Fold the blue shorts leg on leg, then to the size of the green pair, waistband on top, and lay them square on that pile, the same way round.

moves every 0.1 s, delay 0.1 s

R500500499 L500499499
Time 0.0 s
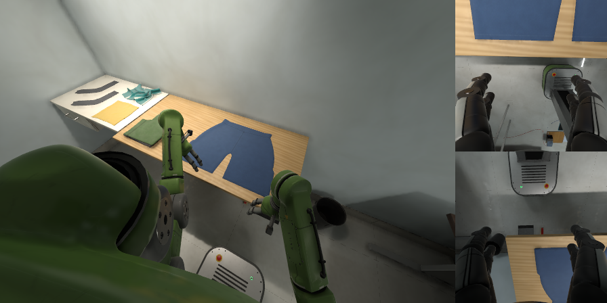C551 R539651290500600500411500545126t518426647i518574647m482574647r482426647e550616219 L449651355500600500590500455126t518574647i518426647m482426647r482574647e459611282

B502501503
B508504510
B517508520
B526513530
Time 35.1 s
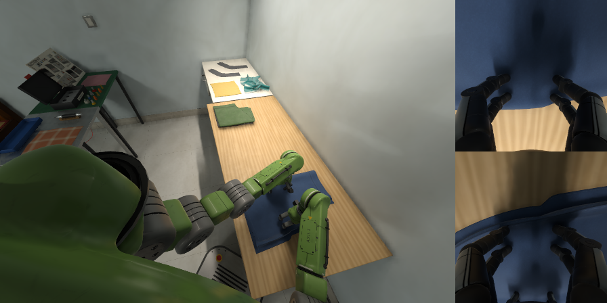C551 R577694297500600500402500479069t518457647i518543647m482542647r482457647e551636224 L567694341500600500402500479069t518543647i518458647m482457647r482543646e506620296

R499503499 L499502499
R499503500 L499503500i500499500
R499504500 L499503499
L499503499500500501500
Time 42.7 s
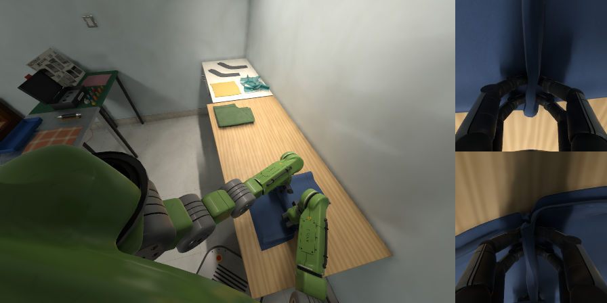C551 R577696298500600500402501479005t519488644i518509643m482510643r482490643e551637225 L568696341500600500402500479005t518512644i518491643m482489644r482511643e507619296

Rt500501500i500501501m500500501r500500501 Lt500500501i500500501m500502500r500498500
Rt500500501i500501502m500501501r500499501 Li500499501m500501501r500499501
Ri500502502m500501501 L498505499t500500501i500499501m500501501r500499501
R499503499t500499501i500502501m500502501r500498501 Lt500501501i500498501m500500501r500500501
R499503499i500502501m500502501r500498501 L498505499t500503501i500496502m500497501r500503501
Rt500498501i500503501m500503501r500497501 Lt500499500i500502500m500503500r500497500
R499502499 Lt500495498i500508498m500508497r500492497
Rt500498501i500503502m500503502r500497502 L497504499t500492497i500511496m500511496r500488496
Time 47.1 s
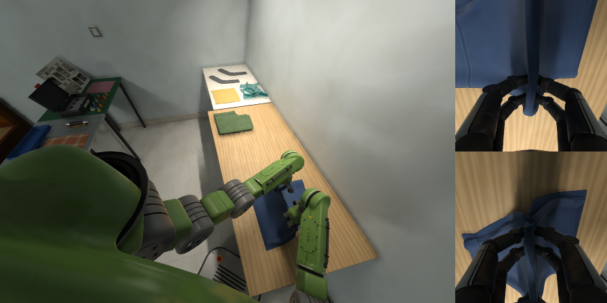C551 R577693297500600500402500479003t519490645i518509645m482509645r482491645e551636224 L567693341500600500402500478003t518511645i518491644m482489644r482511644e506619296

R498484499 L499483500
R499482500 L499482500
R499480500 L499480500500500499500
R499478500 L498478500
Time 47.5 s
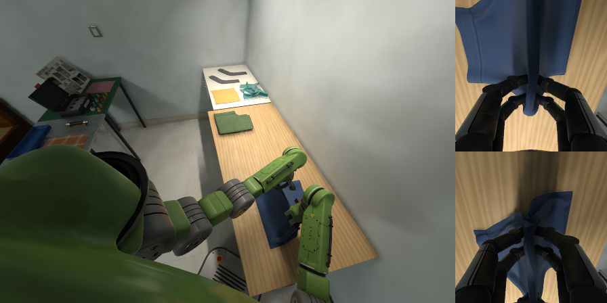C551 R577686297500600500402500479003t519490645i518509645m482509645r482491645e551634225 L567686341500600500402500478003t518511645i518491644m482489644r482511644e506618295

R498477500 L498477500
R498476501 L499475501
R499474501 L498474501
R499473501 L498473501
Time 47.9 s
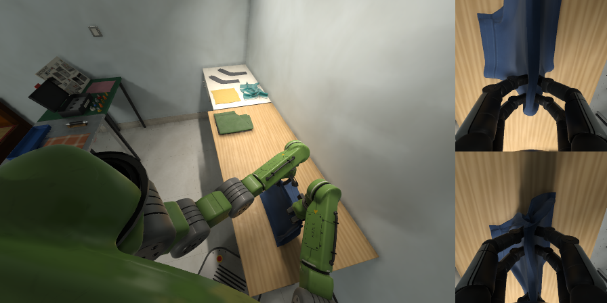C551 R577676298500600500402500479003t519490645i518509645m482509645r482491645e552631226 L567677342501600500402501478003t518511645i518491644m482489644r482511644e505616295

R499473503500499500500 L497472502500499500500
R499472506500497500500 L495471504500497500500
R500471509499495500500e504478512 L492471507500495500500e500493503
R501471511499493500500 L490471509500493501500
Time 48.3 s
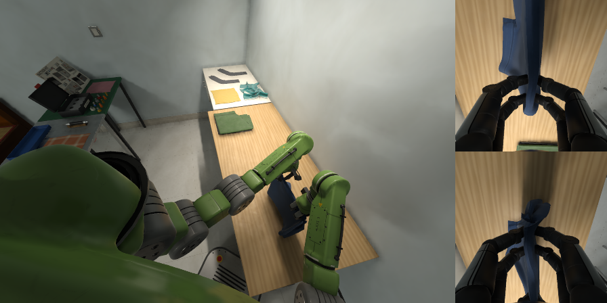C551 R577665300500600500403500476003t519490645i518509645m482509645r482491645e553626229 L566665343501600500403501476003t518511645i518491644m482489644r482511644e505612296

R501472514500491500500 L489472510500492501500
R501476515500490500500 L488476510499491500500
R501479516500490500500 L487479511500490500500
R502483517500490499500 L486484511500489500500
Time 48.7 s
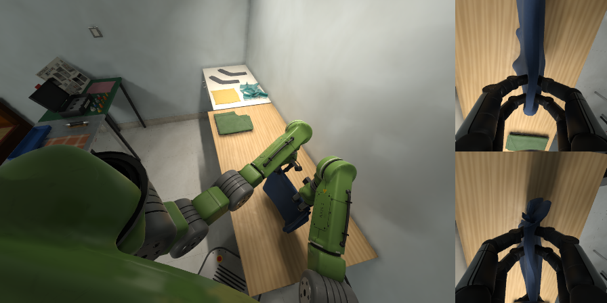C551 R578657305500600499406500465003t519490645i518509645m482509645r482491645e555618235 L562657347501600500406501466003t518511645i518491644m482489644r482511644e504609298

R502487518501489499500 L486487510500489500500
R501490519501488499500 L485489511500488500500r500469482
R501491521501487499500 L484490511500487499500
R500491523501486499500 L482491512501486499500
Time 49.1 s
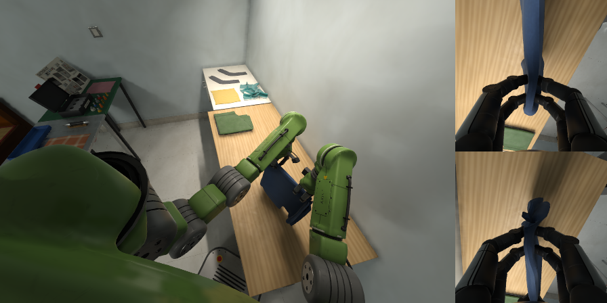C551 R579651314501600500414501449003t519490645i518509645m482509645r482491645e557613243 L556651352501600501414501449003t518511645i518491644m482489644r482511644e501605300

R499492525501486499500 L480492512501485499500
R499492526501485499500 L480493512501485499500
R499493527502484498500 L480494511501484499500
R499494528502483498500 L480494511501484499500
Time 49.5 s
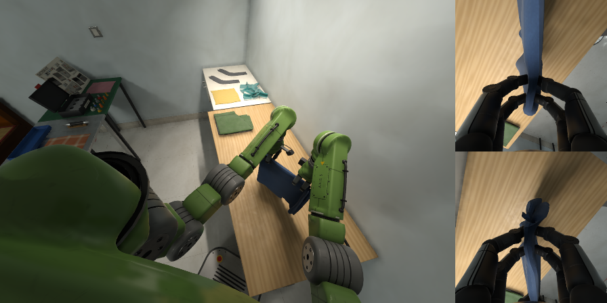C552 R579648325502600500427501432003t519490645i518509645m482509645r482491645e558609252 L549648357502600502427503432003t518511645i518492644m482489644r482511644e497604301

R498495529502484498500 L481494509502484499500
R497495529503484499500 L481495509502483499500
R497495529503484499500 L482496508502483499500
R496496528503484499500 L483496508502484499500
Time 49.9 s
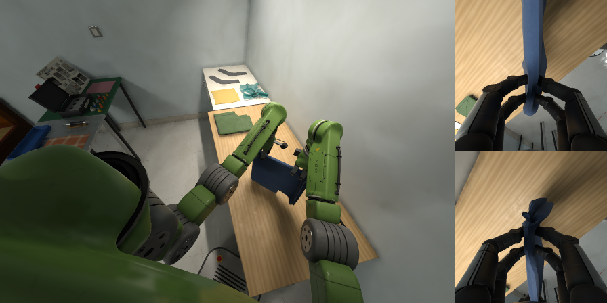C552 R578646337503600503444504417003t519490645i518509645m482509645r482491645e559606262 L541646362503600505445506417003t518511645i518492644m482489644r482511644e493604300

R496496528503484498500 L485496507502485499500
R495497528504484498500 L485497506502485499500
R495497528504485499500 L486497505503485499500
R494497527504485499500 L486497505503484499500
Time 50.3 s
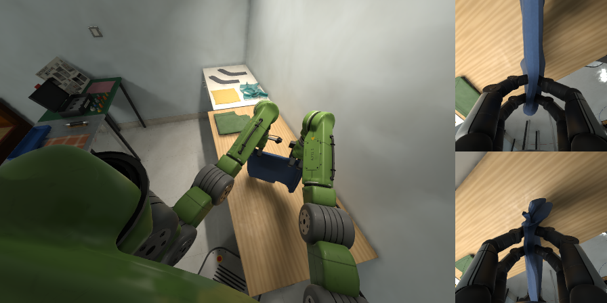C552 R577645350504600507465508407003t519490645i518509645m482509645r482491645e560602271 L535645365503600508465509407003t518511645i518492644m482489644r482511644e489604300

R493497527505485499500 L486496505504484499500
R493498527505485499500 L487497504504485499500
R493498526505485499500 L489497503504486500500t501478488
R492497524505486500500 L490498503503487500500
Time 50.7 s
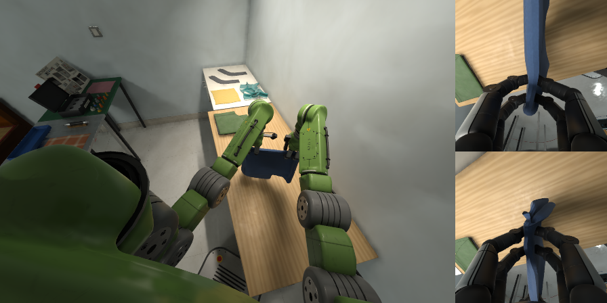C552 R574645362502599512485512402003t519490645i518509645m482509645r482491645e560599278 L530644368503599514486514402003t518511645i518492644m482489644r482510644e486605298

R492498523505487500500 L491498503503487500500
R493498521505488500500 L491498503504488500500
R493499518504489500500 L492498502504489500500
R493498516504490500500 L494498501503490500500
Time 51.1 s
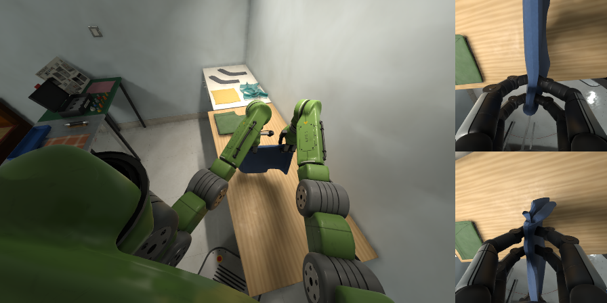C552 R571644372499599517504517402003t519490645i518509645m482509645r482491645e559595284 L526644370499598519504519402003t518511645i518492644m482489645r482510644e485605297

R494498515504492500500 L495498501503491500500
R495499513504492500500 L495499500503492500500
R495499510503493501500 L496499500502493500500
R496499508503494501500 L497498500502494501500
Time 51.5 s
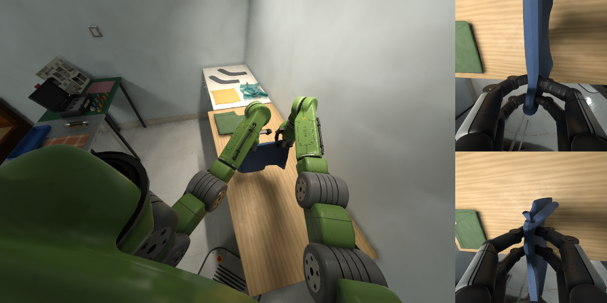C552 R568644378497598521516521403003t519490645i518509645m482509645r482491645e559592288 L524644371497597522516523404003t518511645i518492644m482489645r482510644e484606296

R497499507503496500500 L497498500502496501500
R498499505502497500500 L498499499501497500500
R499498502501498500500 L499499499
hold
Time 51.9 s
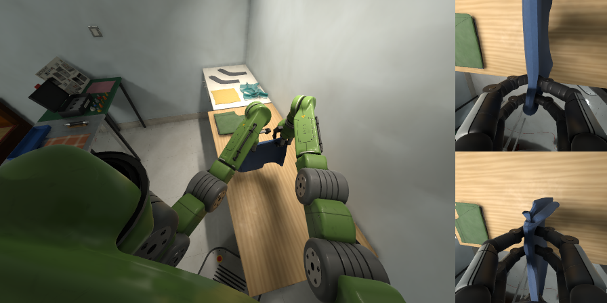C552 R567644382495597523520523405003t519490645i518509645m482509645r482491645e559591291 L523644372495597524521524405003t518511645i518492644m482489645r482510644e484606295

hold
L499498498501499500500
hold
hold
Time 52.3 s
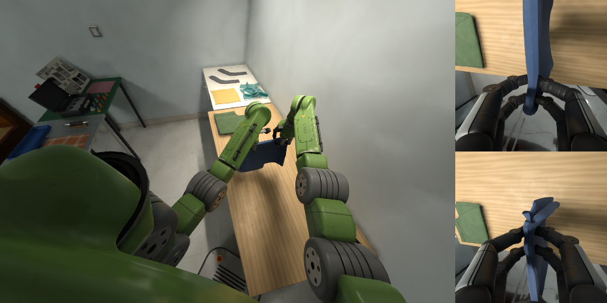C552 R566644382495597523521523405003t519490645i518509645m482509645r482491645e559590291 L523644372495597524522524406003t518511645i518492644m482489645r482510644e484606295

L500499498500500500500
hold
hold
hold
hold
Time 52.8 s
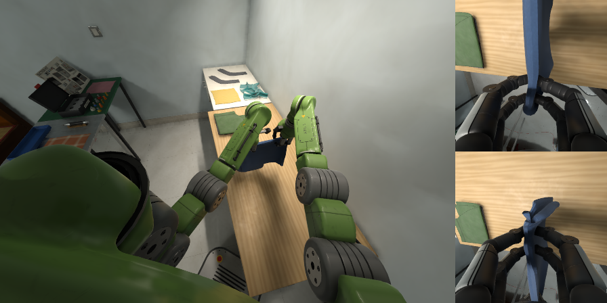C552 R566644382495597523521523405003t519490645i518509645m482509645r482491645e559590291 L523644372495597524522524405003t518511645i518492644m482489645r482510644e484606295

hold
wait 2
R500499498
hold
hold
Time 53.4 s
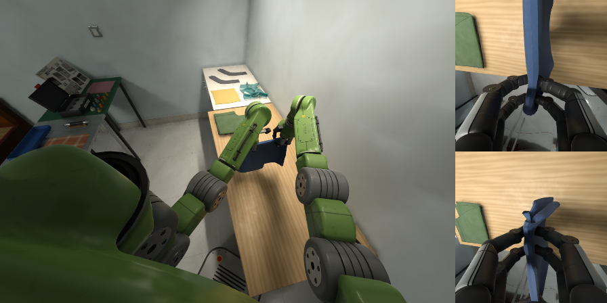C552 R566644382495597523521523405003t519490645i518509645m482509645r482491645e559590291 L523644372495597524522524405003t518511645i518492644m482489645r482510644e484606296

B503503500
B508507500
B513512499
B518516499
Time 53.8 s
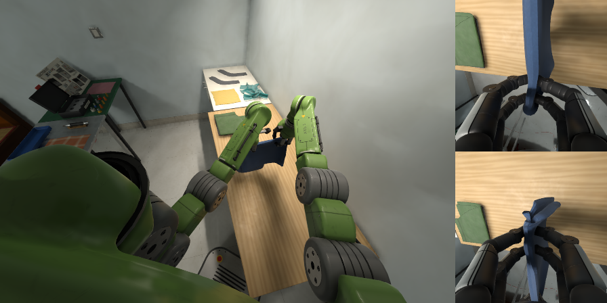C551 R566644383495597523521524405003t519490645i518509645m482509645r482491645e559590292 L523644372495597524522525406003t518511645i518492644m482489645r482510644e484606297

B523520499
B527524500
B531528500
B535532499
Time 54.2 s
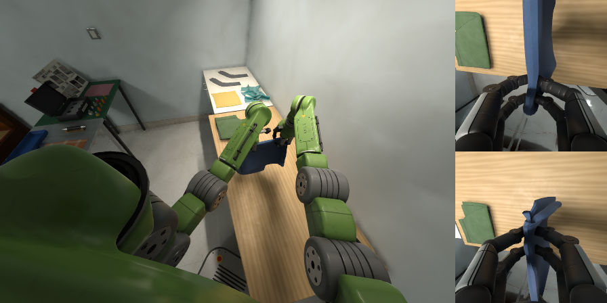C552 R566644382495597523521523405003t519490645i518509645m482509645r482491645e560590289 L523644372495597524522524405003t518511645i518492644m482489645r482510644e485606294

B539535499
B542538499
B545540499
B548542498
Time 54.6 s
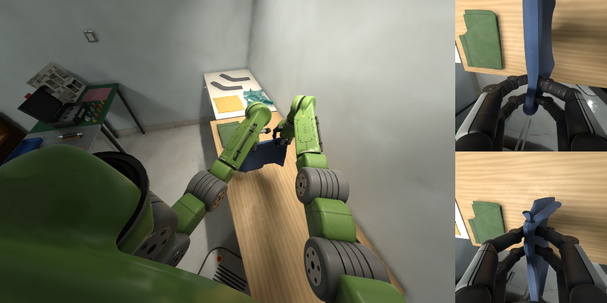C551 R566644382495597523521524405003t519490645i518509645m482509645r482491645e560590289 L523644372495597524522525405003t518511645i518492644m482489645r482510644e485606294

B550545498
B552547498
B553548499
B555549499
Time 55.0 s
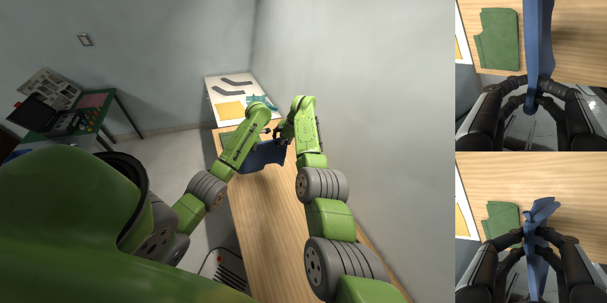C552 R566644382495597523521523405003t519490645i518509645m482509645r482491645e560590287 L523644372495597524522524405003t518511645i518492644m482489645r482510644e485606292

B555549499
B555549498
B555549498
B554548498
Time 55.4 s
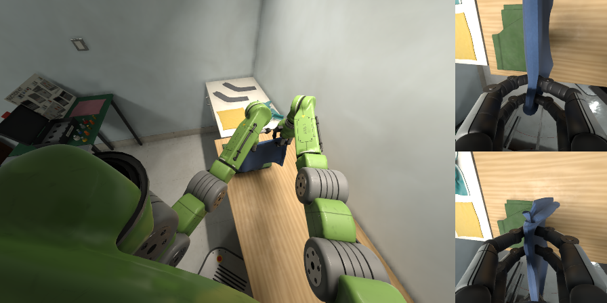C552 R566644382495597523521523405003t519490645i518509645m482509645r482491645e560590287 L523644372495597524522524405003t518511645i518492644m482489645r482510644e485606292

B553547499
B551546499
B550545499
B547543498
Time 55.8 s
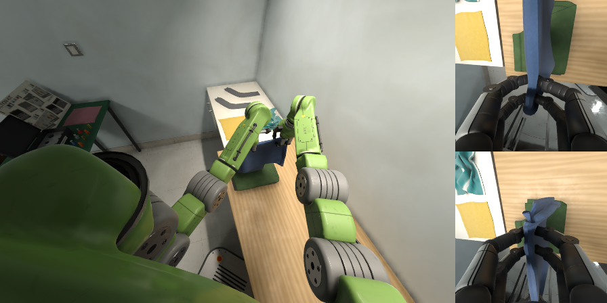C552 R566644382495597523521523405003t519490645i518509645m482509645r482491645e559590290 L523644371495597524522524405003t518511645i518492644m482489645r482510644e484606295

B544539499
B541536499
B538534499
B534531499
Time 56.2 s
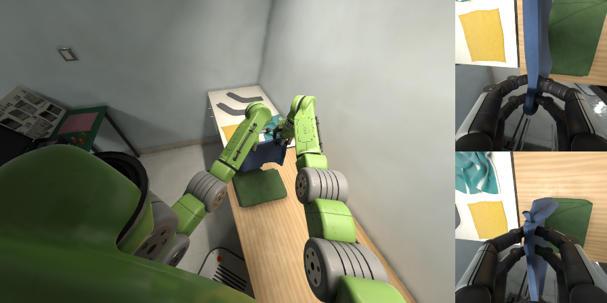C552 R567644382495597523521523405003t519490645i518509645m482509645r482491645e560590290 L523644371495597524522524405003t518511645i518492644m482489645r482510644e485606294

B530527499
B525522499
B521519499
B516515500
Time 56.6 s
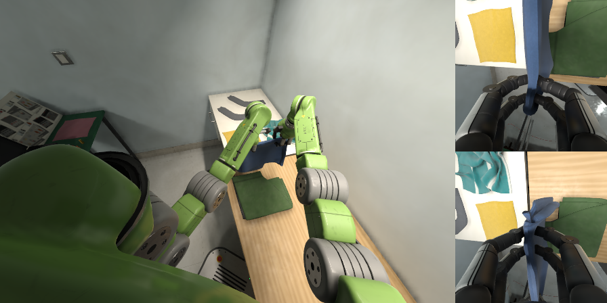C552 R567644381495597523521523405003t519490645i518509645m482509645r482491645e559590289 L523644371495597524522524405003t518511645i518492644m482489645r482510644e485606294

B512510500
B507505500
hold
hold
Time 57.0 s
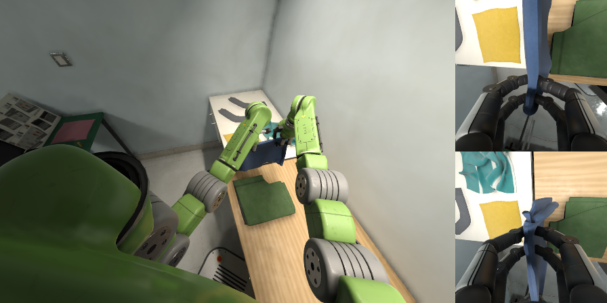C552 R567644381495597523521523405003t519490645i518509645m482509645r482491645e560590289 L523644371495597524522524405003t518511645i518492644m482489645r482510644e485606294

hold
hold
hold
hold
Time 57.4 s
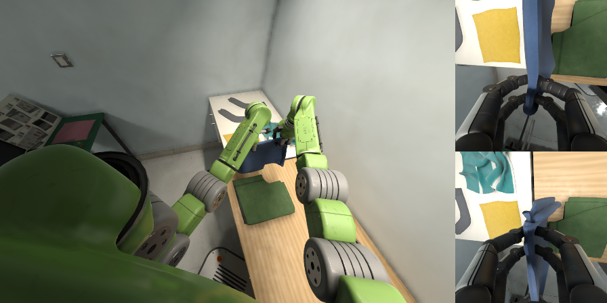C551 R566644382495597523521524405003t519490645i518509645m482509645r482491645e559590291 L523644372495597524522524405003t518511645i518492644m482489645r482510644e484606296

hold
hold
hold
hold
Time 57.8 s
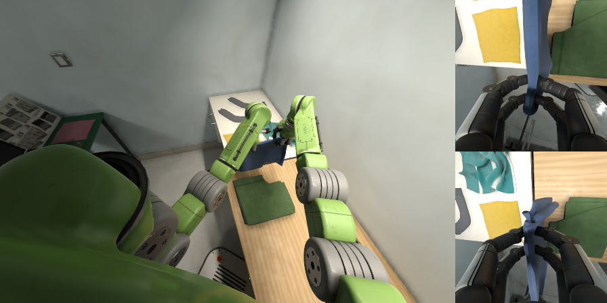C552 R566644382495597523521523405003t519490645i518509645m482509645r482491645e559590290 L523644372495597524522524405003t518511645i518492644m482489645r482510644e484606295

R500498497500500500500
R500499498
hold
hold
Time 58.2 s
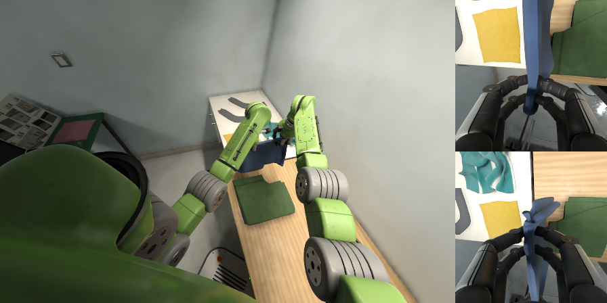C552 R566644382495597523521523405003t519490645i518509645m482509645r482491645e559590291 L523644372495597524522524405003t518511645i518492644m482489645r482510644e484606296

hold
hold
hold
hold
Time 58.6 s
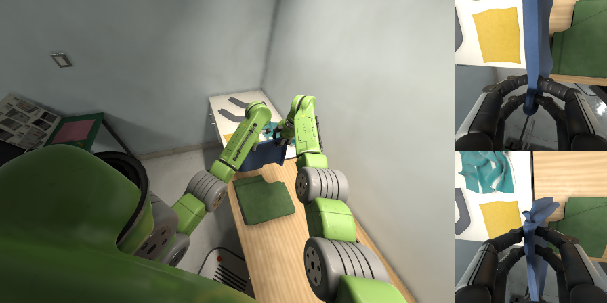C552 R566644382495597522521523405003t519490645i518509645m482509645r482491645e559590291 L523644372495597524522524405003t518511645i518492644m482489645r482510644e484606295

hold
hold
hold
hold
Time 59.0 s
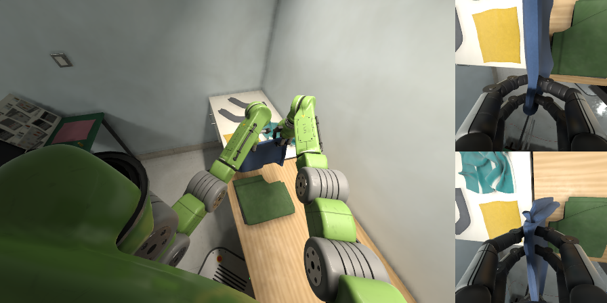C552 R566644382495597523521523405003t519490645i518509645m482509645r482491645e559590291 L523644372495597524522524405003t518511645i518492644m482489645r482510644e484606296

hold
hold
hold
hold
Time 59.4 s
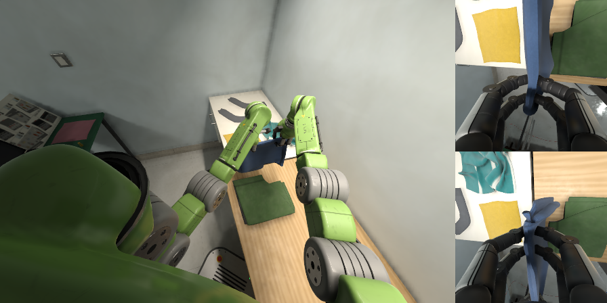C552 R566644382495597523521523405003t519490645i518509645m482509645r482491645e559590291 L523644372495597524522524405003t518511645i518492644m482489645r482510644e484606295

hold
hold
hold
hold
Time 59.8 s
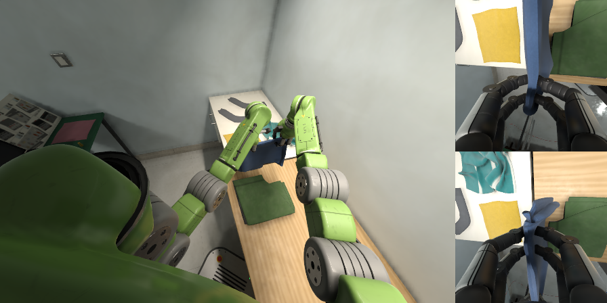C552 R566644382495597522521523405003t519490645i518509645m482509645r482491645e559590291 L523644372495597524522524405003t518511645i518492644m482489645r482510644e484606295

hold
hold
hold
hold
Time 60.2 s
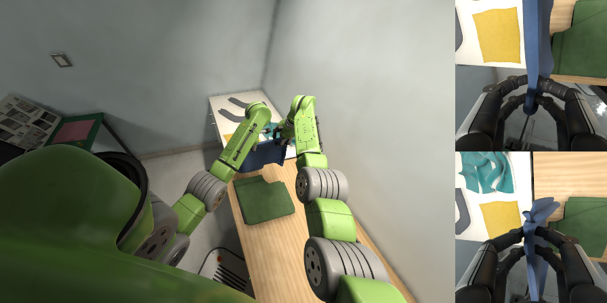C552 R566644382495597523521523405003t519490645i518509645m482509645r482491645e559590291 L523644372495597524522524405003t518511645i518492644m482489645r482510644e484606296

hold
hold
hold
hold
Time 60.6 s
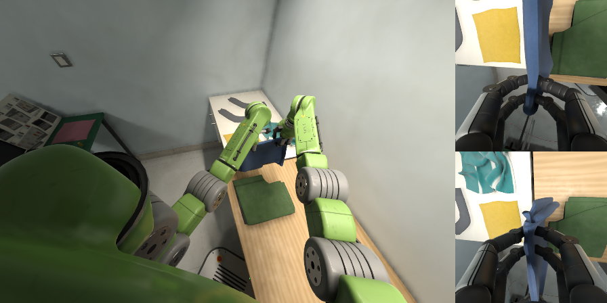C552 R566644382495597523521523405003t519490645i518509645m482509645r482491645e559590291 L523644372495597524522524405003t518511645i518492644m482489645r482510644e484606295

hold
hold
hold
hold
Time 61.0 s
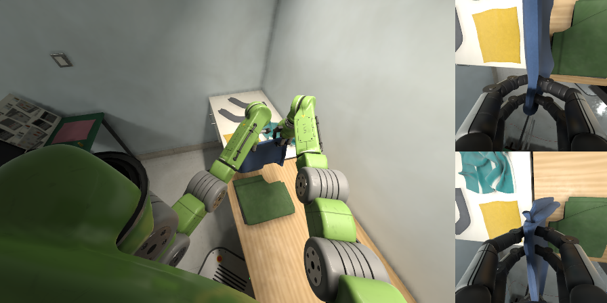C552 R566644382495597523521523405003t519490645i518509645m482509645r482491645e559590291 L523644372495597524522524405003t518511645i518492644m482489645r482510644e484606296

hold
hold
hold
hold
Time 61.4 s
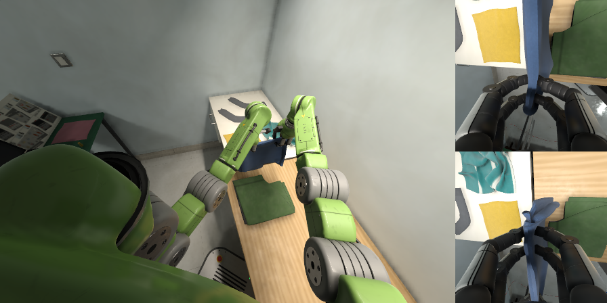C552 R566644382495597523521523405003t519490645i518509645m482509645r482491645e559590291 L523644372495597524522524405003t518511645i518492644m482489645r482510644e484606295

hold
hold
hold
hold
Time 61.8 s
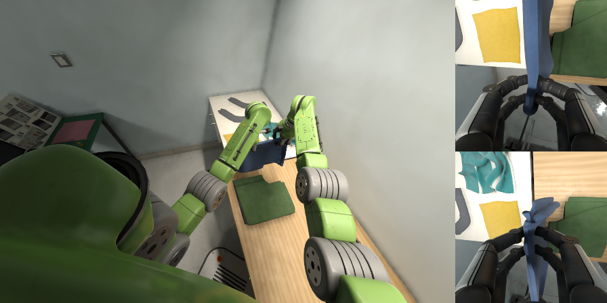C552 R566644382495597523521523405003t519490645i518509645m482509645r482491645e559590291 L523644372495597524522524405003t518511645i518492644m482489645r482510644e484606296

hold
hold
hold
hold
hold
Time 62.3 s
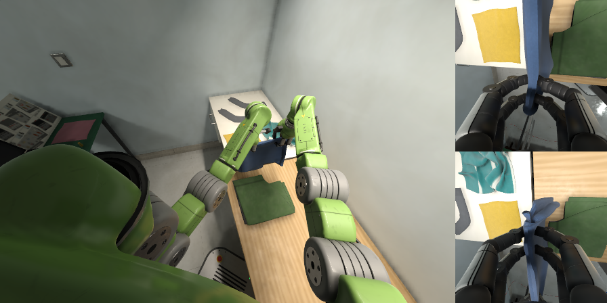C552 R566644382495597523521523405003t519490645i518509645m482509645r482491645e559590291 L523644372495597524522524405003t518511645i518492644m482489645r482510644e484606295

hold
hold
hold
hold
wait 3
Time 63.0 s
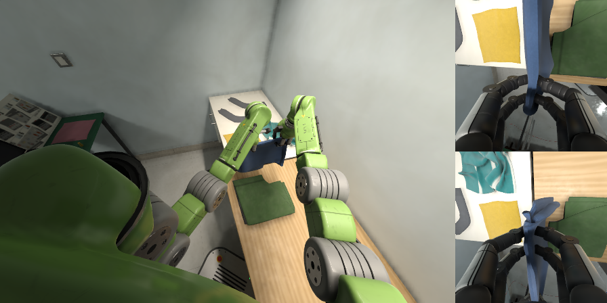C552 R566644382495597523521523405003t519490645i518509645m482509645r482491645e559590291 L523644372495597524522524405003t518511645i518492644m482489645r482510644e484606295

hold
R499500499501499500500 L499501499
R498501499501498500500 L497502500500499500500
R497503500 L496504500
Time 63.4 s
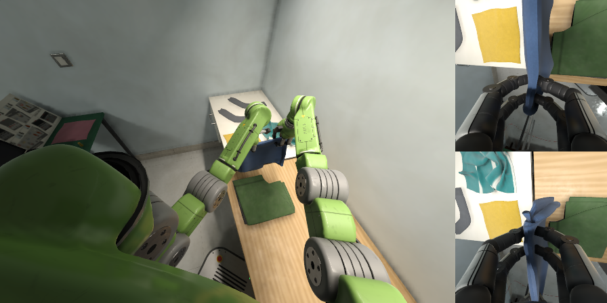C552 R566645382494597523521524405003t519490645i518509645m482509645r482491645e559590291 L523645372495597524522524405003t518511645i518492644m482489645r482510644e484606296

R496505501 L496505501
R495507501 L495507501
R495508500 L494508500
R495508500501499500500 L495509499500499500500
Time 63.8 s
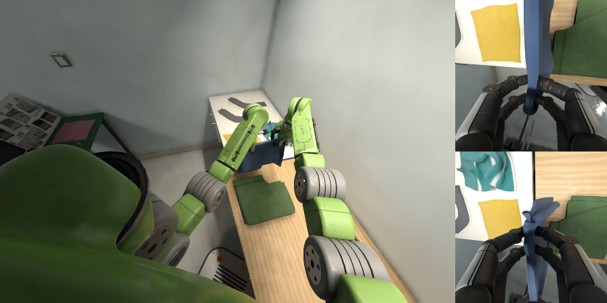C552 R564648383494597523522523405003t519490645i518509645m482509645r482491645e558591292 L521647373495597523522524406003t518511645i518492644m482489645r482510644e484607296

R495510499 L495510498
R496511498 L496511498
R498512497 L497513497
R499513495 L498513495
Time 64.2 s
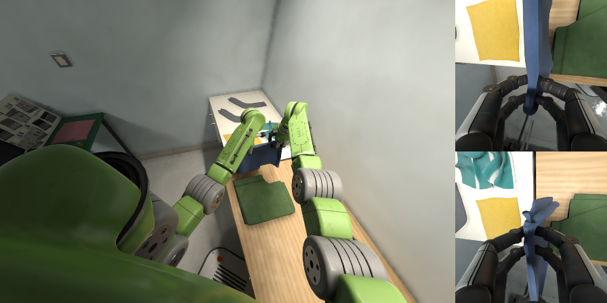C552 R563652384494597523523524406003t519490645i518509645m482509645r482491645e558592292 L519652373494597523523524406003t518511645i518492644m482489645r482510644e482610295

R500513492 L500513492
R502511489 L501511490
R504509486 L502508487
R504507484 L503507484
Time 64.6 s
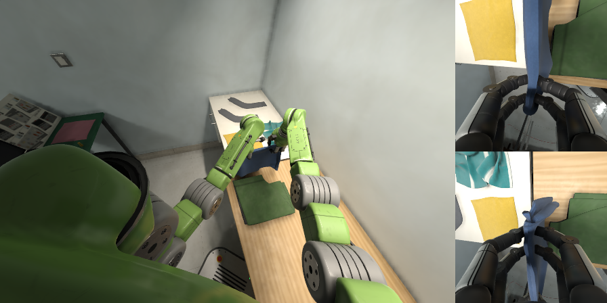C552 R563658381494597523523524406003t519490645i518509645m482509645r482491645e557597289 L519658370494597523523524406003t518511645i518492644m482489645r482510644e481613292

R504505483 L504505483
R504505484 L504505484
R504506485 L503506485
R503509487 L502509487
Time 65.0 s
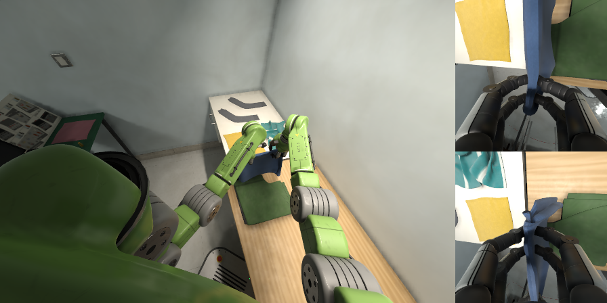C552 R564661375494597524523524406003t519490645i518509645m482509645r482491645e558604284 L521661364494597523523524406003t518511645i518492644m482489645r482510644e480615288

R502511488 L502512489
R502512489 L502513490
R503511489 L502511489
R503509488 L502508488
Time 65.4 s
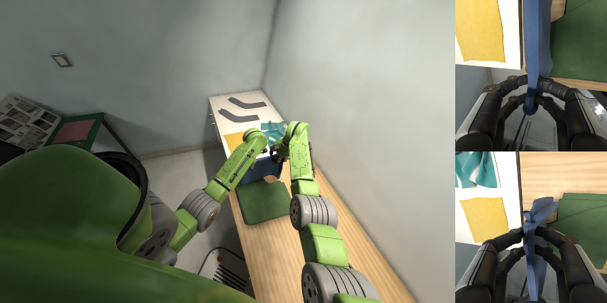C552 R565665371494597523523524406003t519490645i518509645m482509645r482491645e558608280 L522666360494597523523524406003t518511645i518492644m482489645r482510644e479617285

R503507487 L502506487
R503504486 L503505486501500500500
R503505485 L503505485
R504503485501499500500 L503504485
